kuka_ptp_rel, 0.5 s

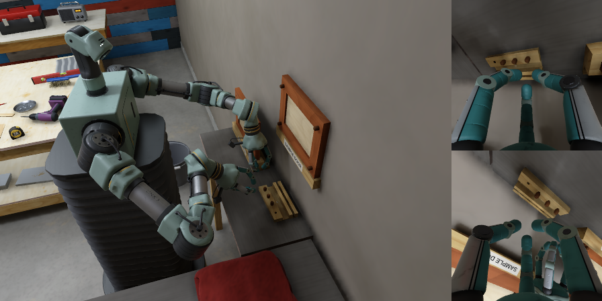R joints 60 43 -83 136 52 -111 19, 499 -158 957, 75 5 -66, -19 97 -14, 20, tips 0 -18 146, 15 8 147, -16 9 147. L joints 67 13 -67 85 98 -104 31, 553 -34 935, 12 -28 -95, -38 87 -31, 19, tips 0 18 147, 15 -8 147, -15 -9 146. Torso joints 416. Base. Camera 366 -965 1841, 5 76 -65, 99 -11 -5

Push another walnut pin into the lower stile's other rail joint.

R: PTP_REL {A1 0.45, A2 1.69, A3 2.22, A4 -0.38, A5 3.45, A6 1.58, A7 2.92}
L: PTP_REL {A1 -3.84, A2 -3.64, A3 0.00, A4 -8.71, A5 -6.71, A6 6.59, A7 -7.95}
L: GRIP(19.3)
